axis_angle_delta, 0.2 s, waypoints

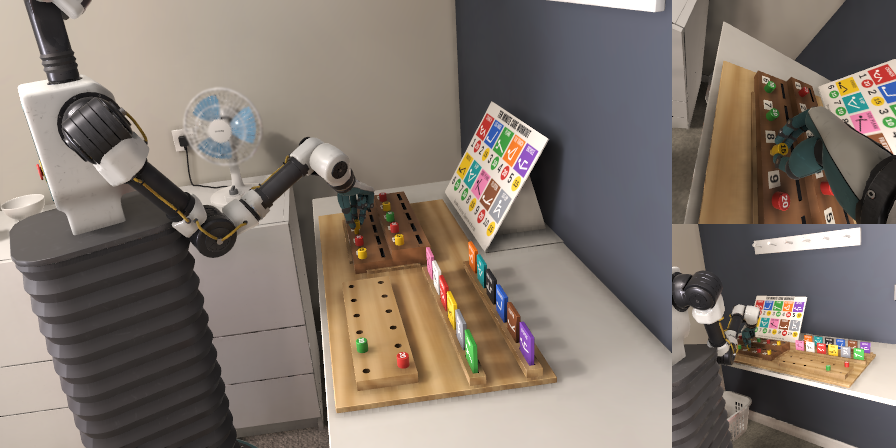R 559 -115 972, 2 -1 -100, 82 58 1, 13, tips 14 32 124, 24 59 125, 6 61 125, -10 43 56, -22 41 51. Base. Camera -86 -1363 1574, 39 83 -39, 87 -47 -12

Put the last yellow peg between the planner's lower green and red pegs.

position: 0.0 0.0 -0.2; gripper: 0.0; thumb: 0.1 1.0 -0.3; index: -0.1 -0.6 -0.2; middle: 0.0 -0.5 -0.2; ring: 0.0 0.0 0.0; little: 0.1 -0.1 0.1
